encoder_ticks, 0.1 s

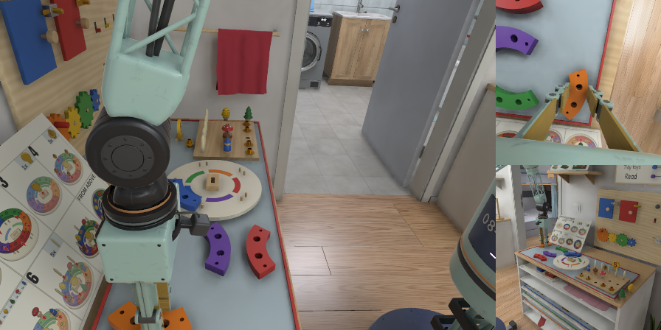R joints -8 56 106 0 18 7, 774 103 44, 0 0 -100, -1 100 0, 44. Torso joints 160. Base. Camera 669 435 557, -7 -85 -52, -100 5 6
1959,2682,3259,2052,2249,2129,44,160,0,0,2048

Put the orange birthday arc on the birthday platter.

1964,2656,3268,2051,2266,2153,35,160,0,0,2048
